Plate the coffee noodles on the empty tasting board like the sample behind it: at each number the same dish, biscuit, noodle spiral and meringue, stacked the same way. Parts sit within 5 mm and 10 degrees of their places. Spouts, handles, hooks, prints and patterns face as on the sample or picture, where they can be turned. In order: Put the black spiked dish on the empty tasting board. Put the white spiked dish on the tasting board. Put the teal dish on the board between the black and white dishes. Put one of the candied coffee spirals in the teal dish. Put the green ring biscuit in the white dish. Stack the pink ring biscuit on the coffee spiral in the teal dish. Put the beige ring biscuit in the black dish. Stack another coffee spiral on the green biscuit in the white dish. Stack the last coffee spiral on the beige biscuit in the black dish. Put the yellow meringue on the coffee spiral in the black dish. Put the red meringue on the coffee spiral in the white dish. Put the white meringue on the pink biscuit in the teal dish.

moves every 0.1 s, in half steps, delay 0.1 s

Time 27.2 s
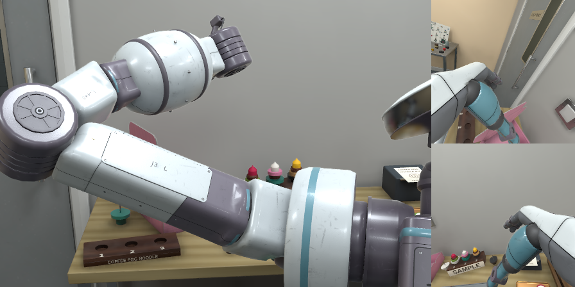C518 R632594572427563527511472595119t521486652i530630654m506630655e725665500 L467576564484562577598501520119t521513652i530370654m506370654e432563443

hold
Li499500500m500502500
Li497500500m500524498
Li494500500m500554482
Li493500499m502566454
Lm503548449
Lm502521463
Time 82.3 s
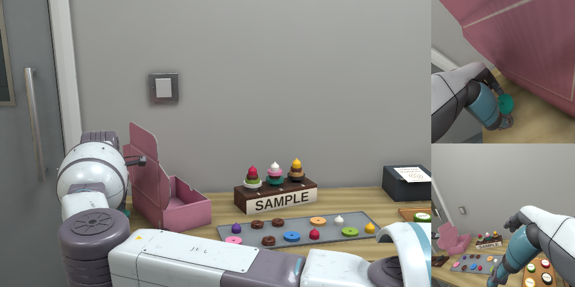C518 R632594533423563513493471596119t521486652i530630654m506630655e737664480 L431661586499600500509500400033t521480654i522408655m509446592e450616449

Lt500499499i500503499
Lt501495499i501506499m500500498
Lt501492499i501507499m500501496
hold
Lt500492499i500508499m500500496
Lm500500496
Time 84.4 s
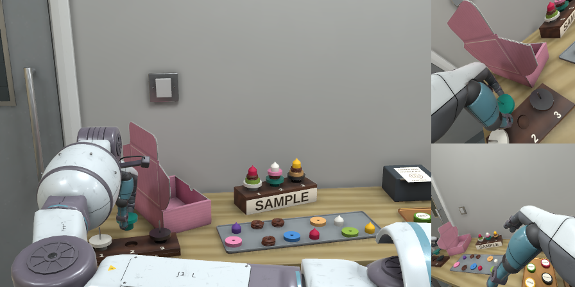C518 R632594533423563513492471596119t521486652i530630654m506630655e737665480 L441650557499600501496501400031t521479653i522410655m509445579e443613417

L510510470497504499500e496506474
L506506487
hold
L500500500
hold
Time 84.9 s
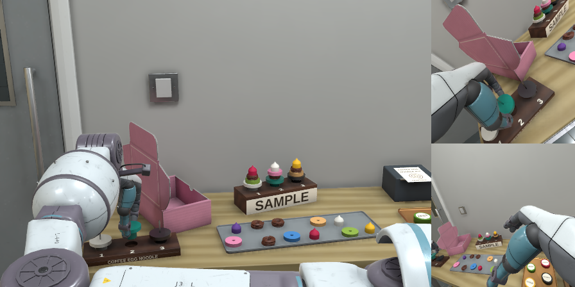C518 R632594533423563513493471596119t521486652i530630654m506630655e737665481 L444652548500600500492500400031t521479653i522410655m509445579e442614410

L500502500
L500508500
L499516498
L499520498
L500522500
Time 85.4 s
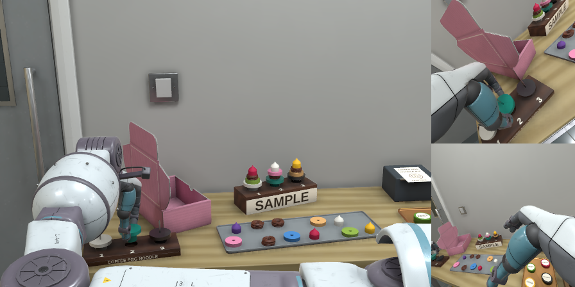C518 R632594533423563513493471596119t521486652i530630654m506630655e737665481 L444654548500600500492500400031t521479653i522410655m509445579e442614410

L500522500
L500520500
hold
L500502500
hold
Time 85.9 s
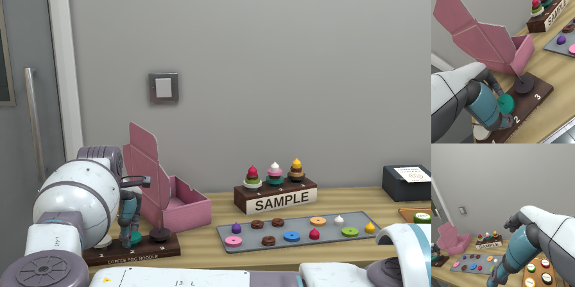C518 R632594533423563513493471596119t521486652i530630654m506630655e737665481 L444659548500600500492500400031t521479653i522410655m509445579e442614410

hold
Lt500496500i500504500
Lt500499500i500501500
Lt500501500i500499500
Lt500501500
Lt500501500i500499500
Lt500501500i500499500
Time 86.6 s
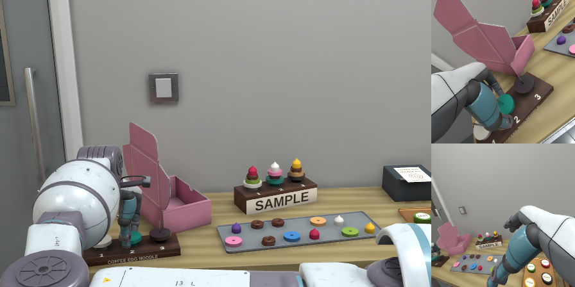C518 R632594533423563513493471596119t521486652i530630654m506630655e737665481 L444659548500600500492500400033t521480653i522408655m509445579e442614410

Lt500505500i499495500m500500501
Lt500507500i499491500m500501507
Lm500500507
Lt500502500m500500508
Lt500499500m500500507
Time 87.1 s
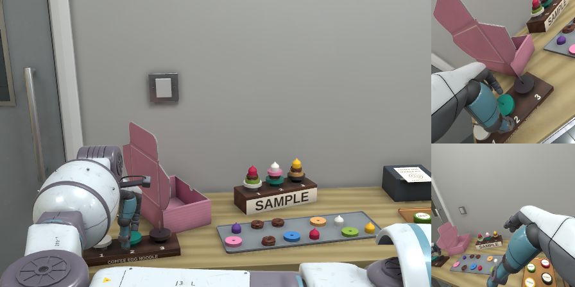C518 R632594533423563513493471596119t521486652i530630654m506630655e737665481 L444659548500600500492500400044t521487653i521400655m509446585e442614410

Lt500498500m500500506
L500494500
L500480500
L504464494500502500500t500497500i500503499m500500501
L516450485501506502500t500495500i500504499
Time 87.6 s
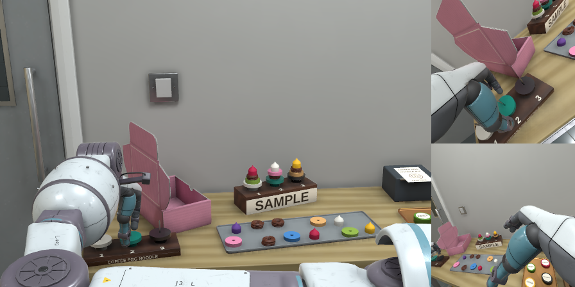C518 R632594533423563513493471596119t521486652i530630654m506630655e737665481 L444656548500600500491500400042t521485653i521399655m509446592e442614410

L535454469503514503500i500505500
L560474449504522505500t500496500i501505500e498506456
L576492436504526505500t500496500i501505500
L579498433504528505500t500496500
L579502433504530505500t500499500i500502500
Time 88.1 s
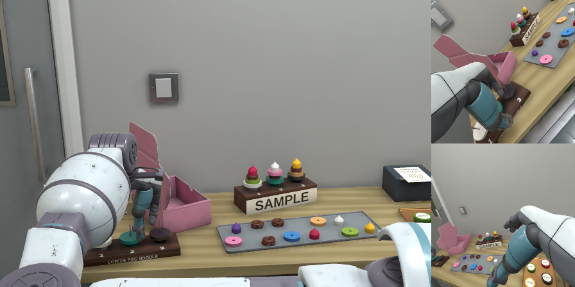C518 R632594533423563513492471596119t521486652i530630654m506630655e737664481 L458648536495600504474503403032t521479653i522407655m509446593e442614401

L581502432504530505500t500496499i500506499m500500497
L583502436504530505500t500501500i499500500m499500500e506504448
L585500442504532505500t500499500i500499500m500500501e505508464
L589500457504532505500e503506480
L588502479504532505500e499500503
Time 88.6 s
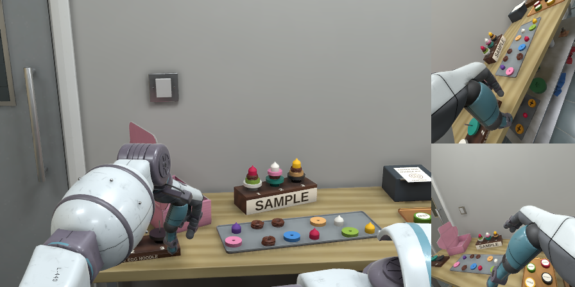C518 R632594533423563513493471596119t521486652i530630654m506630655e737665481 L480648520490599511448505415029t521477653i522408654m509446593e443615386

L589504504504534505500e495502536
L586502529504534505500e492502567
L581502548505532507500
L578502562505530507500
L574502570504530505500
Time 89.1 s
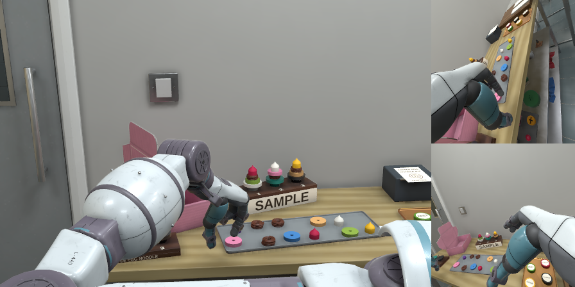C518 R632594533423563513493471596119t521486652i530630654m506630655e737664480 L503648526488597519424504435029t521476653i522408654m509446593e442615397

L572500575504530505500
L571500573507528506500
L570500571507528506500
L564506565507526506500
L553518555504522505500
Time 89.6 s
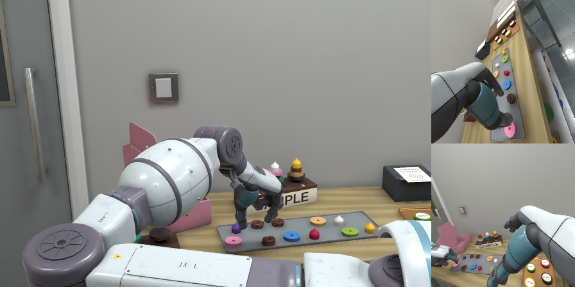C518 R632594533423563513493471596119t521486652i530630654m506630655e737664480 L523648546489596526409501458029t521476653i522408654m509446593e444613427

L535528536503514503500
L515530516
L501522504
L499510498
hold
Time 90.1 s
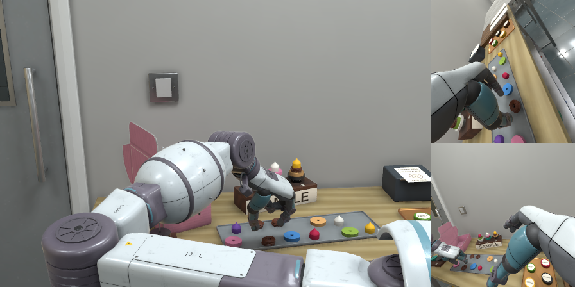C518 R632594533423563513493471596119t521486652i530630654m506630655e737664480 L529654553489595529406499465029t521476653i522408654m509446593e447613439

hold
hold
L500512500
L502524499
L502532499
L500534500
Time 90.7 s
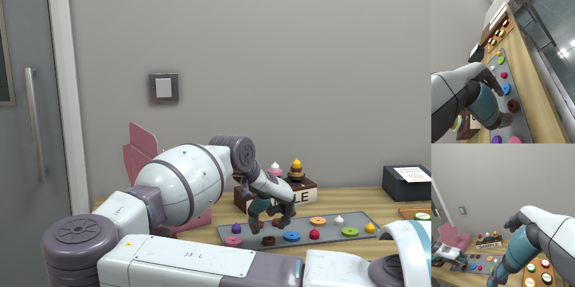C518 R632594533423563513493471596119t521486652i530630654m506630655e737664480 L529657553489595529406500465029t521476653i522408654m509446593e447614439

L500530500
L500522500
L500512500
hold
hold
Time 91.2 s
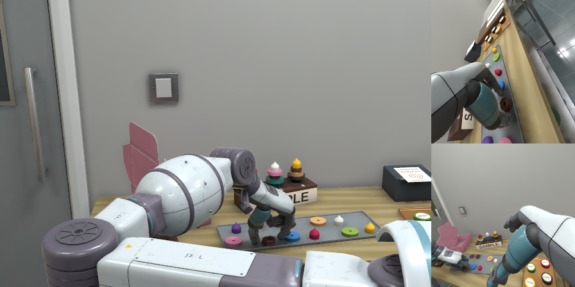C518 R632594533423563513493471596119t521486652i530630654m506630655e737664480 L529664553489595529406500465029t521476653i522408654m509446593e447615438

Lt500497500i500502500
Lt500495500i500504500
hold
Lt500496500i500504500
Lt500496500i500504500
Lt500496500
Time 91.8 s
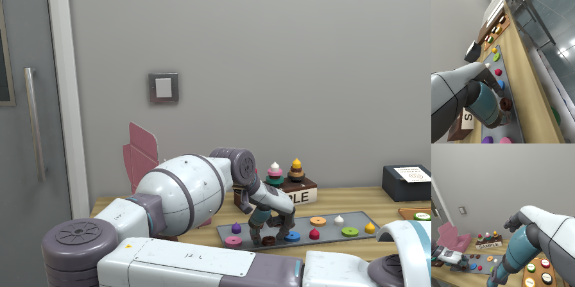C518 R632594533423563513493471596119t521486652i530630654m506630655e737664480 L529664553489595529406500465022t521472653i522412654m509446593e447615438

Lt500496500i500504500
Lt500496500i501504500
Lt500499500i500501500
Lt500497499i500502499m500500497
Lm500501496
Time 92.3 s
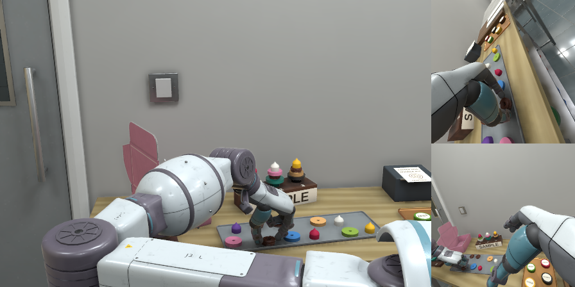C518 R632594533423563513493471596119t521486652i530630654m506630655e737664480 L529664553489595529406500465017t521468654i523415655m509446593e447615438

Lt500496499i500504499
Lm500500496
hold
Lm500499497
L500494500
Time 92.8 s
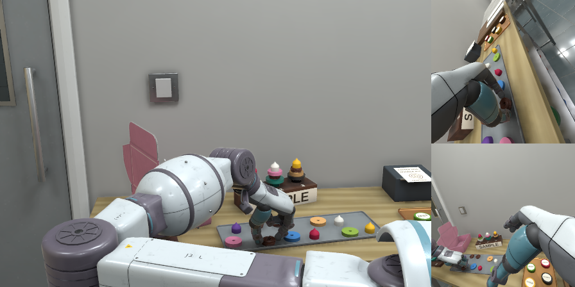C518 R632594533423563513493471596119t521486652i530630654m506630655e737664480 L529664553489595529406500465016t521467653i523416654m509446587e447615438

L500484500
L499470498
L499458496
L491446488
L478434476500496500500
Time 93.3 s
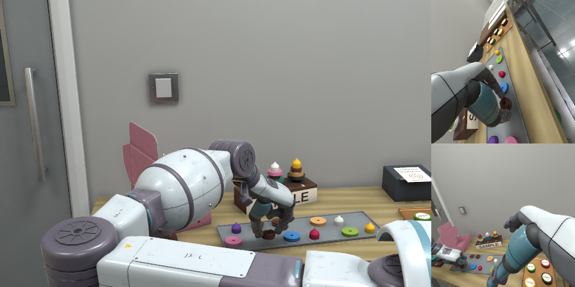C518 R632594533423563513493471596119t521486652i530630654m506630655e737664480 L529658552489595529406500465016t521467653i523416654m509445586e447614438

L463434459500492500500
L448446443500488500500
L435462433500486500500
L431478426500484500500e483506401
L431490426498484501500e488512397
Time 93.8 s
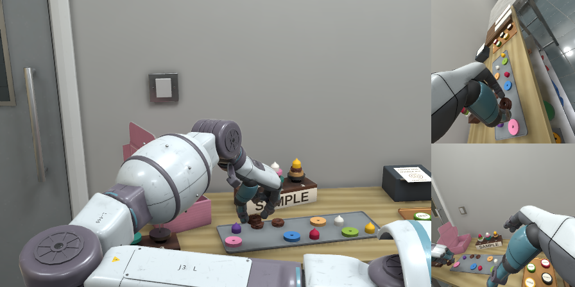C518 R632594533423563513492471596119t521486652i530630654m506630655e737664480 L518643540487595529409500458016t521467653i523416654m509445586e443612423

L429498427497484499500e495514397
L424498435497482499500
L416500444500482500500
L408502462498480501500
L401502489498480501500e505506451
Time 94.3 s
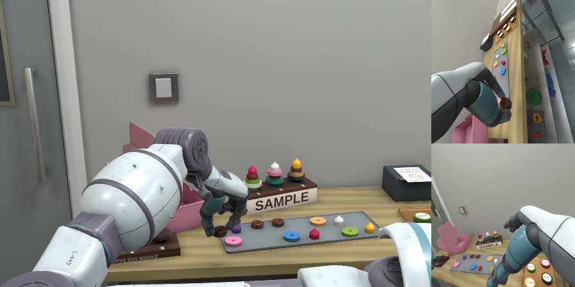C518 R632594533423563513493471596119t521486652i530630654m506630655e737665480 L497642521483595526417501444016t521467653i523416654m509445586e442615394

L401500515498480501500e502506482
L405500537498480501500e498498507
L411502553499482503500e496494527
L417500564501484502500e495494543
L422500569501484502500e495494549
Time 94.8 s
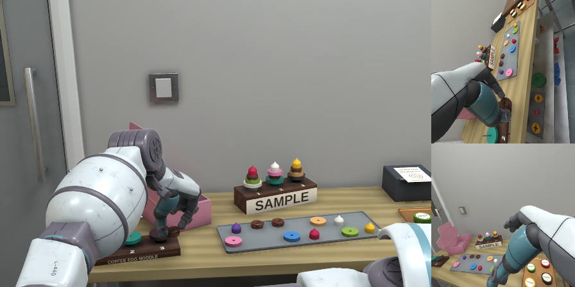C518 R632594533423563513493471596119t521486652i530630654m506630655e737664481 L473642524480595522428500431016t521467653i523416654m509445586e443615391

L422502569501484502500e496498555
L426502565501484502500
L434502557501486502500
L449504545501490504500
L467506532501494504500
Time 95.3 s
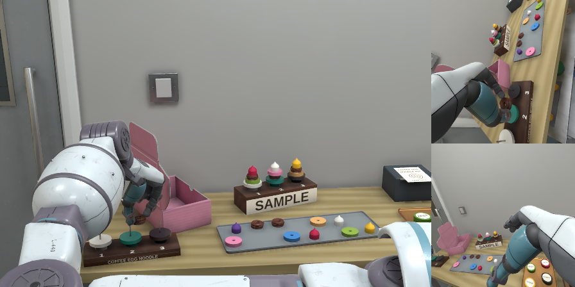C518 R632594533423563513493471596119t521486652i530630654m506630655e737664480 L450642542477596518440500420016t521467653i523416654m509445586e442614405

L484506519501496502500
hold
L499500503
L500500500
hold
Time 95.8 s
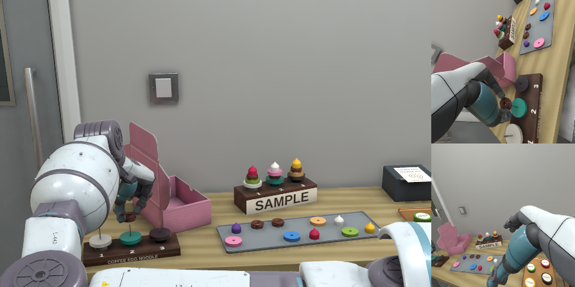C518 R632594533423563513493471596119t521486652i530630654m506630655e737664480 L445643547475595517442500418016t521467653i523416654m509445586e442614409

L500504500
L500512500
L500518500
L500520500
L500526500
L500532500
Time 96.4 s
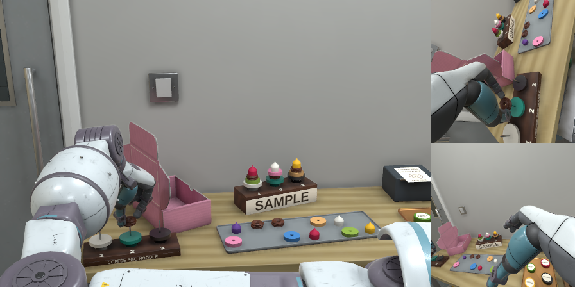C518 R632594533423563513493471596119t521486652i530630654m506630655e737664480 L445647547475595517442500418016t521467653i523416654m509445586e442614408

L500532500
L500526500
L500518500
hold
hold
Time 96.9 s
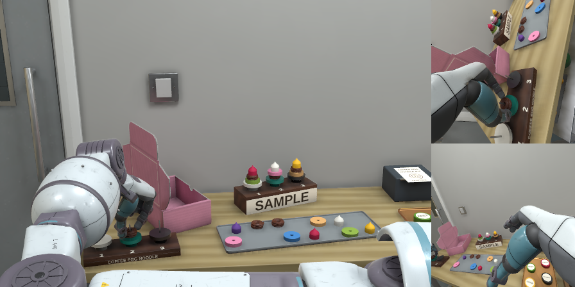C518 R632594533423563513493471596119t521486652i530630654m506630655e737664480 L445654547475595517442500418016t521467653i523416654m509445586e442614407

hold
Lt501498500i500501500
Lt500499500i500501500
Lt500501500i500499500
hold
Lt500502500i500499500
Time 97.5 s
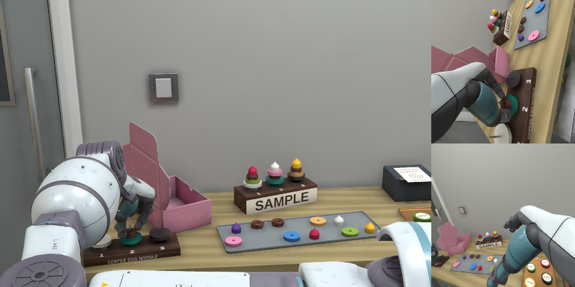C518 R632594533423563513493471596119t521486652i530630654m506630655e737664480 L445654547475595517442500418017t522468653i523415654m509445586e442614407

Li500499500
Lt500504500i499496500
Lt500505500m500500502
Lm500500504
Lm500500505
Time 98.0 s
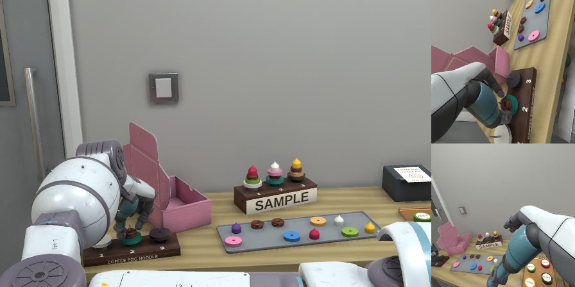C518 R632594533423563513493471596119t521486652i530630654m506630655e737664480 L445654547475595517442500418023t521472653i522411654m509445586e442614407

Li500499500m500500504
Lt500501500
L502492499m500500502
L502480499
L500460500
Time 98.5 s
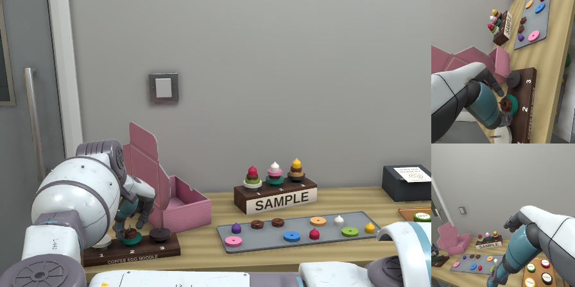C518 R632594533423563513493471596119t521486652i530630654m506630655e737664480 L445653547475595517442500418026t521474653i522409654m509446592e442614407

L500440500
L501420502
L503406501
L503398501
L504396500
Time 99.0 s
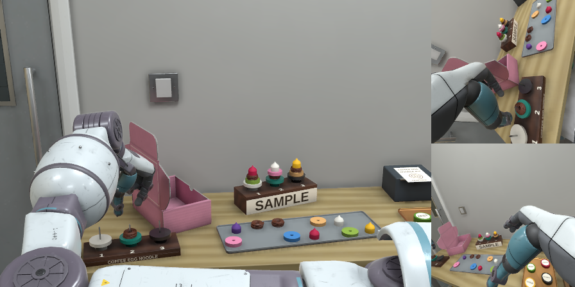C518 R632594533423563513493471596119t521486652i530630654m506630655e737664480 L445638547475595518442500418026t521475653i522409654m509446593e442613410

L509396501
L511398502
L529412504
L557438508
L573468511
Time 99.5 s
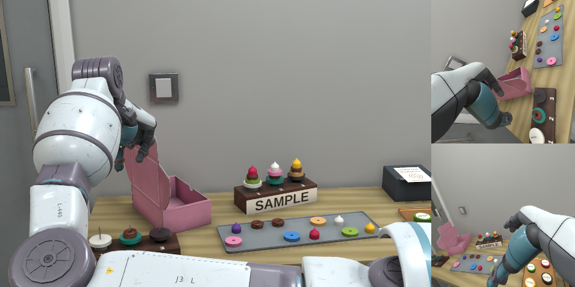C518 R632594533423563513493471596119t521486652i530630654m506630655e737664480 L449608547476595518442500418027t521475653i522409654m509446593e443611421

L575498510
L557518508
L529528504
L509524501
hold
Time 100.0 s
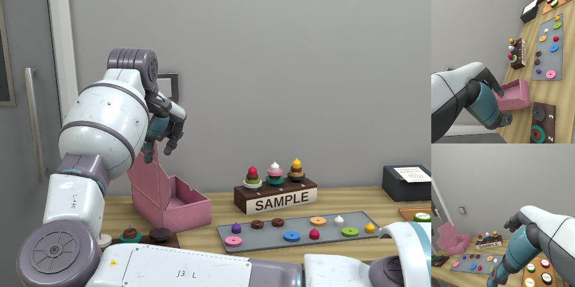C518 R632594533423563513493471596119t521486652i530630654m506630655e737664480 L465607549474595517443500418027t521475653i522409654m509446593e444610425

hold
hold
hold
hold
Lt500504501i499494501
Lt500516502i499484502
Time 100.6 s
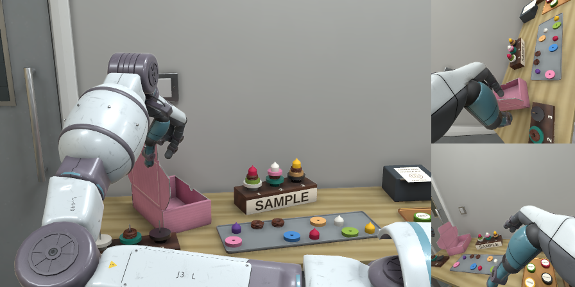C518 R632594533423563513493471596119t521486652i530630654m506630655e737664480 L465609549475595517442500418027t521475653i522409654m509446593e444610424

Lt500529501i499471501
Lt501532498i501472498
Lt501524497i501479496
Lt500512497
hold
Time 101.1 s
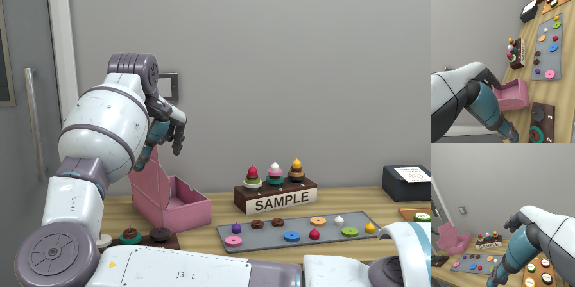C518 R632594533423563513493471596119t521486652i530630654m506630655e737664480 L465609549475595517442500418080t522511653i522376655m509446593e444610424

hold
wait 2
L511492502
L525484503t500493502i500502501
L548484507499500498500t500490501i500505501
L568486510496502495500t500487501i500508501
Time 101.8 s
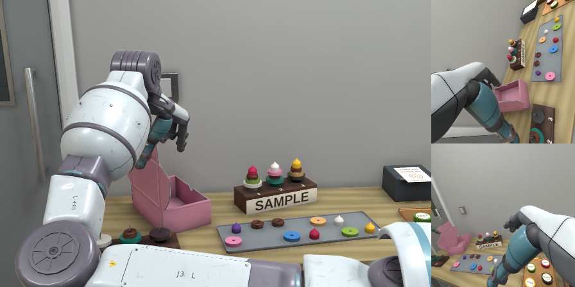C518 R632594533423563513493471596119t521486652i530630654m506630655e737664480 L467607550475595518442500418083t521512652i522372653m509446593e444610426

L587492514495502493500t500488500i500509500
L600496515495502493500t500489500i500510500
L605500515493502494500t500489500i500510500
L606500515495502493500t500491498i500510500e517494556
L605500515495502493500t501490492i500511496e516492552
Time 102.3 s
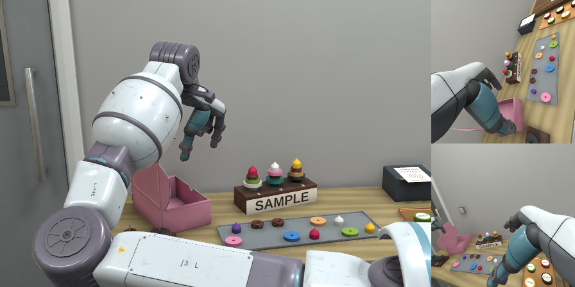C518 R632594533423563513493471596119t521486652i530630654m506630655e737664480 L491605553480597514441500419056t522493653i522388654m509446593e447610438

L604500514495504493500t502489486i501511491e517492556
L604500514495504493500t500497494i500506492e522492558
L605500515495502493500t500500498i501504492e526492561
L605500515495502493500t500499496
L604504514495502493500i501503495
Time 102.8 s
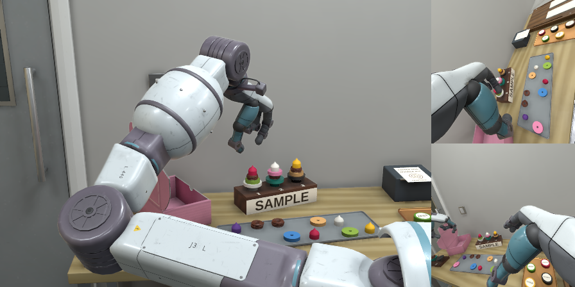C518 R632594533423563513493471596119t521486652i530630654m506630655e737664480 L520605557486599510440499420038t523482644i522402645m509446593e453607454

L604508514495502493500t500499497i500501497
L603514516495502491500t500500499e532494556
L603522516496504491500
L599530513497504493500
L595542513496502495500
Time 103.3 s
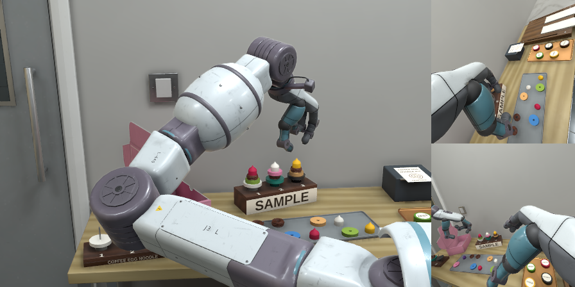C518 R632594533423563513493471596119t521486652i530630654m506630655e737664480 L549608561493600505438499422034t523480639i523405640m509446593e462606471

L589552513496502495500
L580566512497502493500e526522535
L571576511497502493500e521522526
L559586507e516528520
L547592505499500496500e511532513
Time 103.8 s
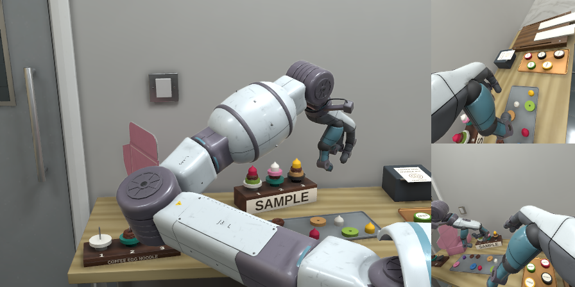C518 R632594533423563513493472596119t521486652i530630654m506630655e737664480 L573624564497600501436499423034t523480639i523404640m509446593e471611482

L536600503
L523602504
L514594503499502498500
L507582502
L502560499501500497500e495520491
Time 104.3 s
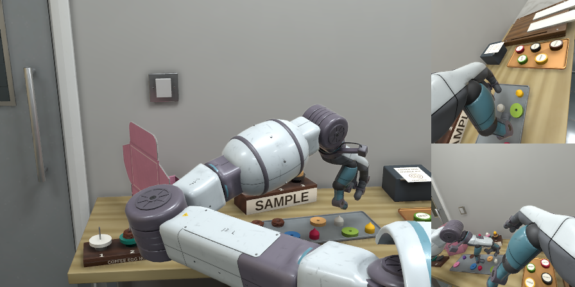C518 R632594533423563513493471596119t521486652i530630654m506630655e737664480 L582650566499600500436499423034t523480639i523404640m509446593e472621484

L500538500e495508493
L500516500
L500506500
hold
hold
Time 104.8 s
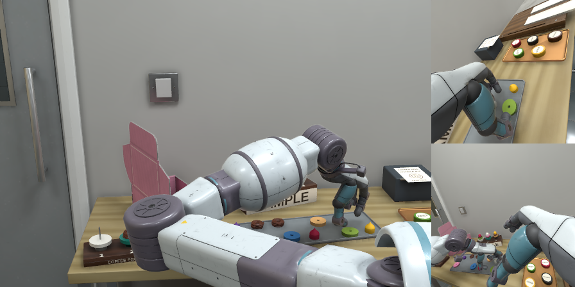C518 R632594533423563513493471596119t521486652i530630654m506630655e737664480 L582659566500600500436500423034t523480639i523404640m509446593e471625483

L500512500t501496495i501503495
L500526500t500498500i500502500m500500499
L500534500t500499498i500501498m499500500
L500534500
L500530500t500499500i500502498m500500499
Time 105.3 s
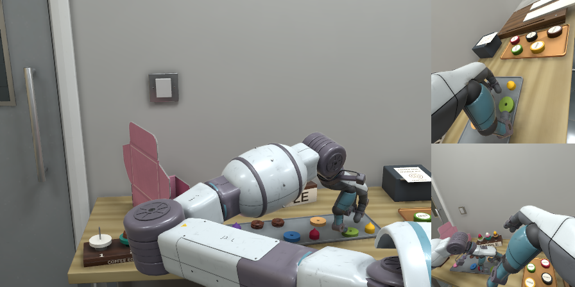C518 R632594533423563513493471596119t521486652i530630654m506630655e737664480 L582665566500600500436500423031t523477637i524407638m508446592e471627482

L500522500t500500498i500501498m500500501
L507512506t500499500i500501500m501500500
L511504513i500501500m500500498
L515502518t501499500i500501500m500500497
L516502520m500500496
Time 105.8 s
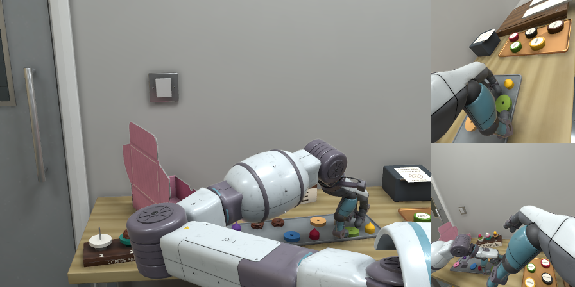C518 R632594533423563513493471596119t521486652i530630654m506630655e737664480 L584669567500600500436500423029t523477636i524408637m509446591e472629483

L516502520
L513502517t500500498i500499499m500500503
L504502505t500500499i500500499m500500503
L496500495m500500501
L495498493t500500499i500500499m500500502
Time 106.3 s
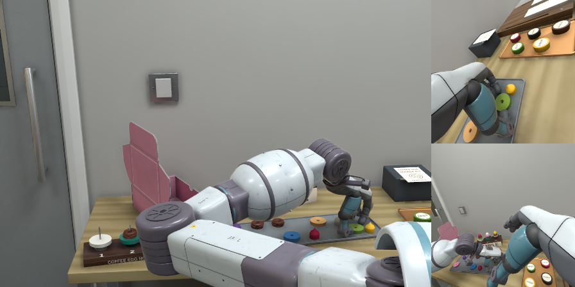C518 R632594533423563513493471596119t521486652i530630654m506630655e737664480 L586670571500600500436500423028t524476634i524408635m509446591e476630487

Li500499500
L500500500
hold
hold
L503504501e501494502
L505506502t500499500i500502500
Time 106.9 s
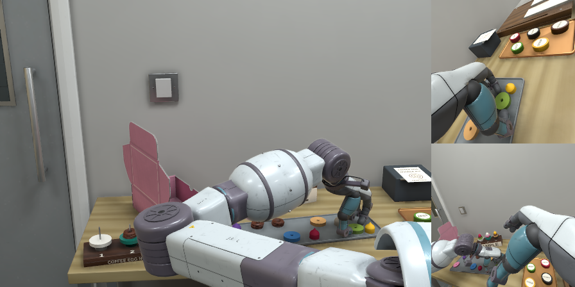C518 R632594533423563513493471596119t521486652i530630654m506630655e737664480 L586669570500600500436500423028t524475633i524408635m509446593e475630486

L503506501t500495500i500505500
L500506500
L500508500t500496500i500505500
Lt500497500i500505500
Lt500501500i500501500m500500499
